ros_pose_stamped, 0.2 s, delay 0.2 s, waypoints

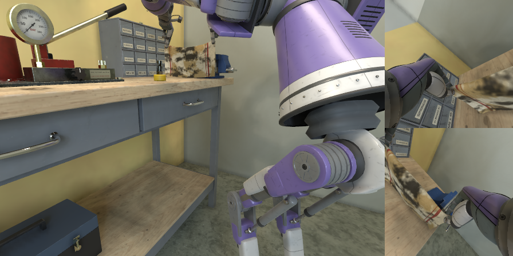R 516 87 1079, -1 -2 -100, 89 -46 0, 0, tips 14 38 123, 17 55 124, 6 45 63, -10 43 56. L 720 286 1078, 39 10 -92, -87 37 -33, 0, tips 15 -37 125, 16 -53 126, 6 -45 63, -10 -43 55. Camera -492 464 939, 93 -25 -27, -26 -97 1
right_pose: {position: {x: 0.5164, y: 0.0869, z: 1.0790}, orientation: {x: 0.855, y: 0.518, z: -0.011, w: 0.006}}
right_gripper: {position: 0.0000}
right_thumb: {thumb_x: 0.0141, thumb_y: 0.0382, thumb_z: 0.1232}
right_index: {index_x: 0.0168, index_y: 0.0546, index_z: 0.1243}
right_middle: {middle_x: 0.0064, middle_y: 0.0445, middle_z: 0.0629}
right_ring: {ring_x: -0.0099, ring_y: 0.0427, ring_z: 0.0557}
left_pose: {position: {x: 0.7201, y: 0.2857, z: 1.0781}, orientation: {x: -0.558, y: 0.804, z: -0.070, w: 0.192}}
left_gripper: {position: 0.0000}
left_thumb: {thumb_x: 0.0155, thumb_y: -0.0375, thumb_z: 0.1251}
left_index: {index_x: 0.0164, index_y: -0.0528, index_z: 0.1259}
left_middle: {middle_x: 0.0064, middle_y: -0.0451, middle_z: 0.0625}
left_ring: {ring_x: -0.0102, ring_y: -0.0431, ring_z: 0.0554}

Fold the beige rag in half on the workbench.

right_pose: {position: {x: 0.5169, y: 0.0870, z: 1.0788}, orientation: {x: 0.855, y: 0.519, z: -0.011, w: 0.007}}
right_thumb: {thumb_x: 0.0184, thumb_y: 0.0661, thumb_z: 0.1101}
right_index: {index_x: 0.0215, index_y: 0.0289, index_z: 0.1108}
right_middle: {middle_x: 0.0063, middle_y: 0.0446, middle_z: 0.0634}
right_ring: {ring_x: -0.0098, ring_y: 0.0426, ring_z: 0.0559}
left_pose: {position: {x: 0.7196, y: 0.2865, z: 1.0777}, orientation: {x: -0.558, y: 0.805, z: -0.070, w: 0.190}}
left_thumb: {thumb_x: 0.0191, thumb_y: -0.0715, thumb_z: 0.1086}
left_index: {index_x: 0.0233, index_y: -0.0207, index_z: 0.1080}
left_middle: {middle_x: 0.0064, middle_y: -0.0448, middle_z: 0.0632}
left_ring: {ring_x: -0.0101, ring_y: -0.0429, ring_z: 0.0556}
